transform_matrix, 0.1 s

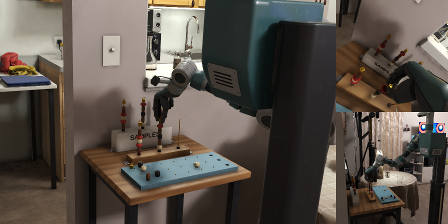R 607 -73 156, 5 0 -100, 100 1 5, 4, tips 14 38 124, 24 58 126, 7 56 126, -10 42 60, -22 41 54. Base. Camera -636 640 574, 83 -49 -26, -50 -86 5
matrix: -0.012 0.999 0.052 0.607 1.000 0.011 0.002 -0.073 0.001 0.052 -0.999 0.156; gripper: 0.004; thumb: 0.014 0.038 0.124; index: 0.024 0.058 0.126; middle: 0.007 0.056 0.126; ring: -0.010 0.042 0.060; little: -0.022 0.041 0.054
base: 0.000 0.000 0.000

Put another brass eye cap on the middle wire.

matrix: -0.012 0.999 0.049 0.606 1.000 0.012 0.002 -0.072 0.001 0.049 -0.999 0.153; gripper: 0.000; thumb: 0.016 0.043 0.123; index: 0.023 0.056 0.125; middle: 0.007 0.054 0.125; little: -0.022 0.041 0.053
